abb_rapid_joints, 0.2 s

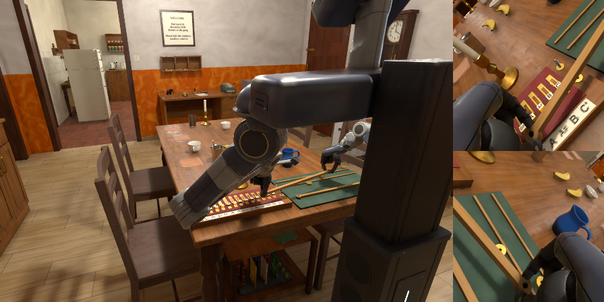R joints 88 39 -74 101 58 -76 -30, 445 -331 858, 1 0 -100, 88 47 0, 7, tips 15 31 124, 16 61 125, 7 45 63, -10 43 56, -22 42 51. L joints 46 40 -103 121 9 -85 56, 374 41 856, 0 0 -100, -97 26 0, 6, tips 15 -32 124, 16 -62 125, 7 -45 63, -10 -42 56, -22 -42 50. Torso joints 575. Base. Camera -413 464 1375, 88 -30 -36, -33 -94 -1
T_ROB_R: MoveAbsJ [87.7,38.6,-74.3,100.9,57.7,-75.8,-30.5], vmax, fine, tool0;
T_ROB_R: g_MoveTo 6.8;
T_ROB_R: Set_thumb [14.9,31.3,124.1];
T_ROB_R: Set_index [15.8,61.1,125.3];
T_ROB_R: Set_middle [6.7,45.2,62.7];
T_ROB_R: Set_ring [-9.8,43.2,55.9];
T_ROB_R: Set_little [-22.0,42.1,50.5];
T_ROB_L: MoveAbsJ [46.0,39.5,-103.4,121.2,8.8,-85.3,56.2], vmax, fine, tool0;
T_ROB_L: g_MoveTo 6.3;
T_ROB_L: Set_thumb [14.8,-32.0,124.2];
T_ROB_L: Set_index [15.7,-61.8,124.8];
T_ROB_L: Set_middle [6.7,-44.7,62.6];
T_ROB_L: Set_ring [-10.1,-42.3,55.9];
T_ROB_L: Set_little [-21.8,-42.0,50.4];
Set_torso [574.6];
Set_base [0.0,0.0,0.0];

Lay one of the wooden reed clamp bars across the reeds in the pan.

T_ROB_R: MoveAbsJ [87.2,33.7,-79.1,107.6,49.3,-75.8,-21.9], vmax, fine, tool0;
T_ROB_R: g_MoveTo 0.0;
T_ROB_R: Set_thumb [19.0,49.3,118.1];
T_ROB_R: Set_index [18.9,44.3,119.0];
T_ROB_R: Set_middle [6.7,44.5,62.4];
T_ROB_R: Set_ring [-10.0,42.6,55.8];
T_ROB_R: Set_little [-21.4,41.3,51.2];
T_ROB_L: MoveAbsJ [61.3,45.9,-110.1,124.3,15.1,-76.6,50.9], vmax, fine, tool0;
T_ROB_L: g_MoveTo 0.0;
T_ROB_L: Set_thumb [16.3,-48.3,119.1];
T_ROB_L: Set_index [18.3,-46.3,119.1];
T_ROB_L: Set_middle [6.6,-44.7,62.5];
T_ROB_L: Set_ring [-10.6,-41.9,56.4];
T_ROB_L: Set_little [-21.4,-42.0,50.3];
